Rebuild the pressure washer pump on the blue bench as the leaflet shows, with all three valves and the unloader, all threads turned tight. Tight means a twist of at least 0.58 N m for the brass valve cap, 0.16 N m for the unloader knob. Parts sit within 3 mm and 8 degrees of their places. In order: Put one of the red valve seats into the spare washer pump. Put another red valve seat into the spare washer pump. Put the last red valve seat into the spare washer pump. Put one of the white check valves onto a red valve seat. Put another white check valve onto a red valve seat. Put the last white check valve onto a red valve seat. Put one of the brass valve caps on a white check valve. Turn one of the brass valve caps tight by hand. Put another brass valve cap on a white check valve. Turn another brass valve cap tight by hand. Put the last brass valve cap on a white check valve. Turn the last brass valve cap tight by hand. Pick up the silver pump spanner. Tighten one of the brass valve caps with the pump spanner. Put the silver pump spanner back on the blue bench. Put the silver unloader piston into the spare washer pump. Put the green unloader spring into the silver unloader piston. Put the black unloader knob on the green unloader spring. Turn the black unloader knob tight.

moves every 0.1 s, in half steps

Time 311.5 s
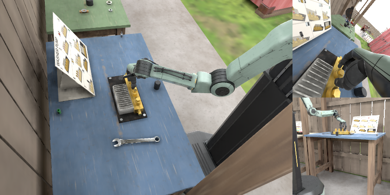C553 R505717439501600500472501596038t519528649i531584650m508585650r487548577e600659398

R500502500499430503500r500500504
R500500500501434502500
R500500500499440503500
R500502500499442503500
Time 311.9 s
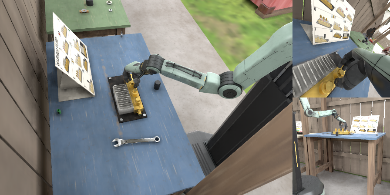C553 R505717439501600500434500576038t519528649i531584650m508585650r487548579e611663399

R503502501498442501500
R502502499498444501500
R500500500498444501500
R500500500498444501500
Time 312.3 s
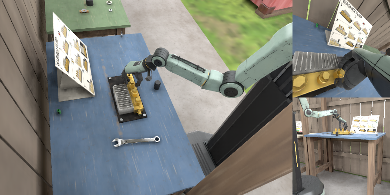C553 R505717439501600501408500540038t519528649i531584650m508585650r487548579e615664402

R498500501498446501500
R500502500498444501500
R501502502498444501500
R501500502497444499500
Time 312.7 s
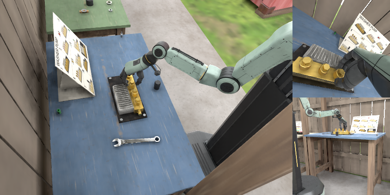C553 R505717439500600501400500493038t519528649i531584650m508585650r487548579e612662406

R500500500497440499500
R498500501499436498500
R500500500499434498500
R500500500497430499500
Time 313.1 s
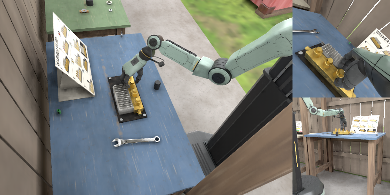C553 R505717439500600501415500447038t519528649i531584650m508585650r487548579e603658414

R500500500497424499500
R500498500499424498500
R500498500499432498500
R500498500499442498500
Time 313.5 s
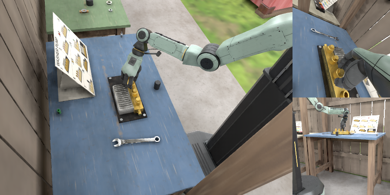C553 R505717439499600501455500411038t519528649i531584650m508585650r487548579e589647424

R500498500499446498500
R501498497499452498500t500503500i500499500m500498500
Rt500506500i500496500m500495500
R500498500501498497500t500506500m500495500
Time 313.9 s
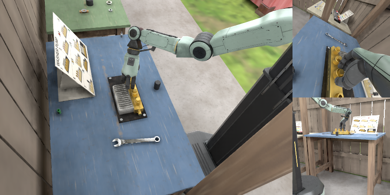C553 R505717439500600500480500402031t519531649i531581650m508581650r487548579e578637429

R503500501502506499500t500506500i500496500m500495500
R502500499500508500500t500500499i500496500m500495500
R502500499500508500500i500496500m500495500
R500500500500514500500t501503499i500501500m500499499
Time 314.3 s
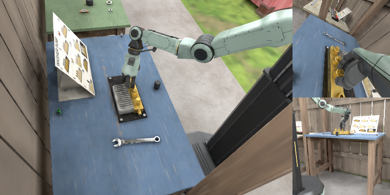C553 R505717439500600501474500403028t519531649i531578650m508577651r487548579e579639428

R500500500500532500500t501510499i500499500m500498499r500500499
R500500500500552500500t501515498i499497499m500496498r500500496
R502500499498560501500t502515497i499494499m500495498
R501500497498564501500i499494498m500494498r500500496
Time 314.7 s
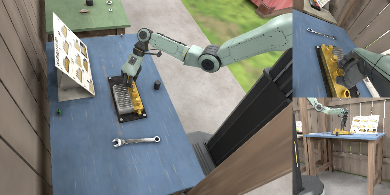C553 R505717440500600500439500420025t518535649i531579650m508578650r487548576e590648423

R500500496500572500500i499492498m500493498r500500497
R500500496501576502500t503514497i499493498r500500497
R501500497501572502500r500501497
R499500498501568502500
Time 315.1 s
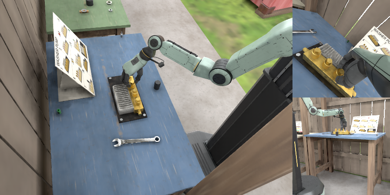C553 R505717439501600500407500464024t518534649i531578650m508577650r487549572e604658414

R499500498501566502500t503514496r500501497
R498500496501562502500
R498500496500558500500r500501497
R498500496500556500500
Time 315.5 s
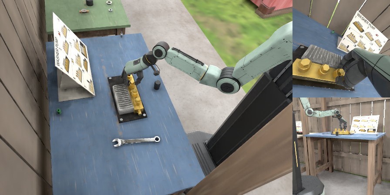C553 R505717439500600499400501510024t518534649i531578650m508577650r487550568e613662406

R498500496503556501500
R497500499503554501500r500501499
R497500499500554500500
R496500497500556500500
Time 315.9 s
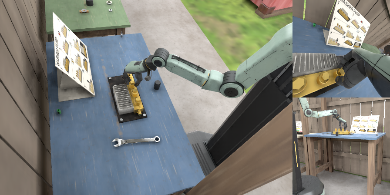C553 R505717439500600499413501549024t519534649i531578650m508576650r487551567e615664401

R496500497502556499500
R496500497502558499500
R497500499502560499500
R497500499502560499500
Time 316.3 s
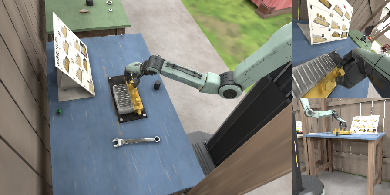C553 R505717439500600499443500582024t519534649i531578650m508576650r487551567e611663399

R497500499502562499500
R496500500500568500500
R496500500500572500500
R496500500501574497500
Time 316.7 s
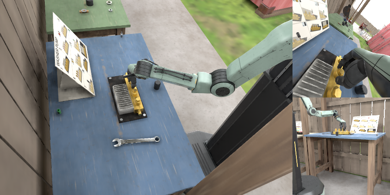C553 R505717439499600499484501599024t518534649i531578650m508576650r487551567e600659398

R496500500501578497500
R496500500501580497500
R496498502499572498500t504515497m500495498
R496498502499562498500
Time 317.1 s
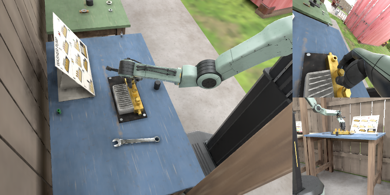C553 R505717439499600500545501589024t518534649i531578650m508576650r487551567e582648399

R496500502499558498500
R498500501500548500500
R499498503500526500500
hold
